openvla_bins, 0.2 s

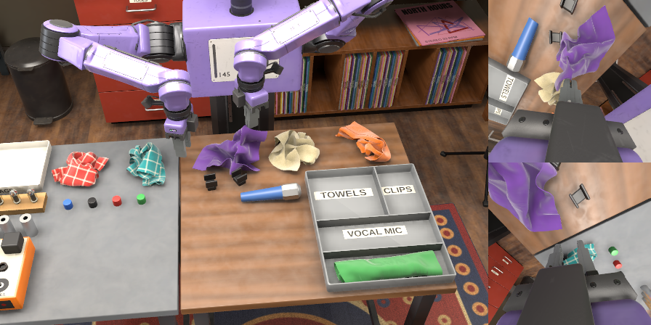R -164 -40 1536, 2 69 72, -22 71 -67, 30. L 20 -109 1524, 2 69 72, -48 -63 62, 1. Base. Camera 1177, -2 -69 -72

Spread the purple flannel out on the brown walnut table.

132 128 134 128 109 109 73 128 128 128 128 128 128 7 128 128 128
